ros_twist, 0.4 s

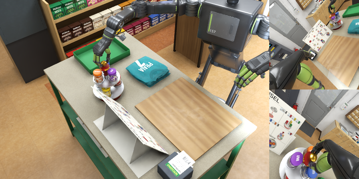R 617 -438 1067, 1 0 -100, 96 -28 0, 27, tips 15 26 124, 24 68 125, 6 68 125, -10 40 64, -21 39 58. L 466 270 1202, -1 0 -100, -77 64 1, 96, tips 15 12 123, 21 -106 124, 4 -106 125, -13 -107 122, -28 -104 102. Base. Camera 1328 367 1955, -53 -44 -73, -60 80 -6

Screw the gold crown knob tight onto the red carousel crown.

right_twist: {linear: {x: 0.001, y: 0.000, z: 0.000}, angular: {x: 0.01, y: 0.03, z: -1.39}}
right_gripper: {position: 0.009}
right_thumb: {thumb_x: 0.002, thumb_y: 0.017, thumb_z: -0.003}
right_index: {index_x: -0.002, index_y: -0.011, index_z: -0.003}
right_middle: {middle_x: 0.001, middle_y: -0.008, middle_z: -0.001}
right_ring: {ring_x: 0.000, ring_y: 0.001, ring_z: -0.012}
right_little: {little_x: 0.001, little_y: 0.001, little_z: -0.008}
left_twist: {linear: {x: 0.000, y: 0.000, z: 0.000}, angular: {x: 0.00, y: 0.00, z: 0.00}}
left_gripper: {position: 0.096}
left_thumb: {thumb_x: 0.000, thumb_y: 0.000, thumb_z: 0.000}
left_index: {index_x: 0.000, index_y: 0.000, index_z: 0.000}
left_middle: {middle_x: 0.000, middle_y: 0.000, middle_z: 0.000}
left_ring: {ring_x: 0.000, ring_y: 0.000, ring_z: 0.000}
left_little: {little_x: 0.000, little_y: 0.000, little_z: 0.000}
cmd_vel: {linear: {x: 0.000, y: 0.000}, angular: {z: 0.000}}
